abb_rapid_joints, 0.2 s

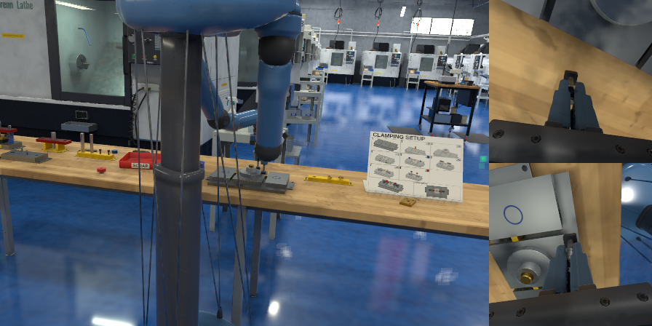R joints -39 13 100 0 -110 -81, 418 60 141, 3 3 -100, -86 -51 -4, 8. L joints 4 29 66 0 -93 41, 609 249 83, 2 0 -100, -70 72 -1, 9. Torso joints 816. Base. Camera -932 -985 600, 73 63 -27, 66 -75 5
T_ROB_R: MoveAbsJ [-39.2,13.1,99.7,0.1,-110.1,-81.3], vmax, fine, tool0;
T_ROB_R: g_MoveTo 8.4;
T_ROB_L: MoveAbsJ [3.6,28.6,65.8,0.0,-93.4,40.6], vmax, fine, tool0;
T_ROB_L: g_MoveTo 8.6;
Set_torso [816.1];
Set_base [0.0,0.0,0.0];

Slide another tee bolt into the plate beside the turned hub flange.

T_ROB_R: MoveAbsJ [-39.3,12.6,95.3,0.1,-106.8,-81.7], vmax, fine, tool0;
T_ROB_R: g_MoveTo 0.0;
T_ROB_L: MoveAbsJ [4.3,20.7,83.1,-0.3,-101.4,31.8], vmax, fine, tool0;
T_ROB_L: g_MoveTo 0.0;
Set_base [-0.1,-0.1,0.0];
